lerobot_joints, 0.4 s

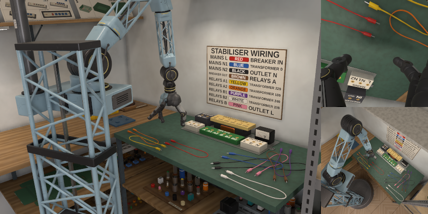R joints 18 44 3 129 33 3 -137, 553 -117 949, 11 3 -99, 3 100 4, 102, tips 0 -68 176, 30 125 157, 0 57 178, -30 125 157. Torso joints 705. Camera -857 -791 1505, 85 45 -29, 45 -89 -5
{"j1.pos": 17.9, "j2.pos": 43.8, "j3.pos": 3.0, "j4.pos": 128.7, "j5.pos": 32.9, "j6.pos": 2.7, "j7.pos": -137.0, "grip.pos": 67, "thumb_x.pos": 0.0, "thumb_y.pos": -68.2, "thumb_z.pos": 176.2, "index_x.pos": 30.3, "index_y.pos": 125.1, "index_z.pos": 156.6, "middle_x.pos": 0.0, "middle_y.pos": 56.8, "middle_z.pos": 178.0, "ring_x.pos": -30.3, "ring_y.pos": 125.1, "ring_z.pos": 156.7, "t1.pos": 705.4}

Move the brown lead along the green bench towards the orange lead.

{"j1.pos": 33.9, "j2.pos": 44.3, "j3.pos": 9.9, "j4.pos": 131.3, "j5.pos": 32.2, "j6.pos": -3.8, "j7.pos": -134.5, "grip.pos": 47, "thumb_x.pos": 0.0, "thumb_y.pos": -54.4, "thumb_z.pos": 176.3, "index_x.pos": 30.3, "index_y.pos": 124.5, "index_z.pos": 157.1, "middle_x.pos": 0.0, "middle_y.pos": 38.4, "middle_z.pos": 166.1, "ring_x.pos": -30.3, "ring_y.pos": 124.5, "ring_z.pos": 157.1, "t1.pos": 705.4}
